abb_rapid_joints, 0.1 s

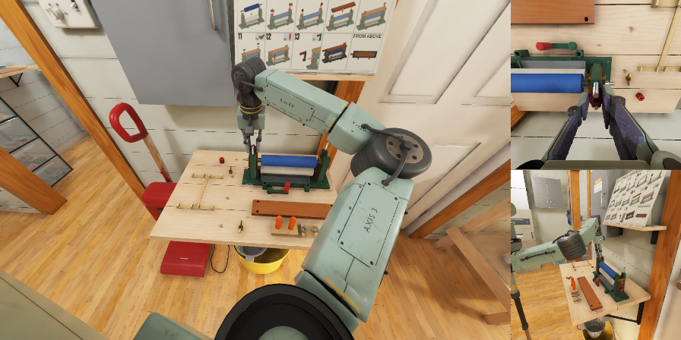R joints 24 106 -75 96 -80 99 -123, 712 223 173, 15 2 -99, -29 96 -2, 21. Torso joints 605. Base. Head 21 43. Camera 233 30 539, 68 26 -69, 36 -93 0
MoveAbsJ [24.5,105.7,-75.5,95.7,-80.5,98.7,-123.3], vmax, fine, tool0;
g_MoveTo 20.6;
Set_torso [604.6];
Set_base [0.0,0.0,0.0];
Set_head [21.1,43.4];

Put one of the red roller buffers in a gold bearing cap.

MoveAbsJ [24.7,105.2,-76.0,96.3,-81.0,98.2,-123.1], vmax, fine, tool0;
g_MoveTo 14.6;
Set_base [0.0,-0.1,0.0];
Set_head [21.0,43.3];
